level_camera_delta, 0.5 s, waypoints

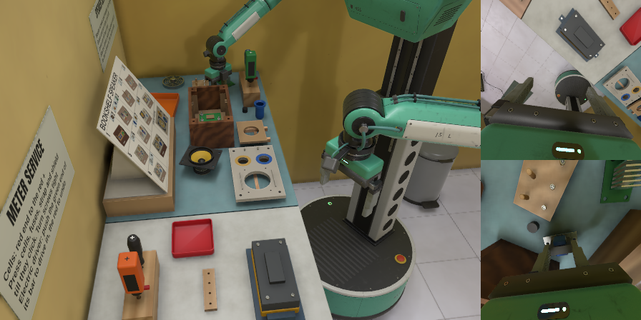R -100 916 1517, 1 100 0, 72 0 70, 41. L 218 630 619, 0 100 0, -60 0 80, 110. Base. Camera 963, -1 65 76, 100 1 0

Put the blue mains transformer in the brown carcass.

R496397488500527500490 L501500500500500500500 B500500500
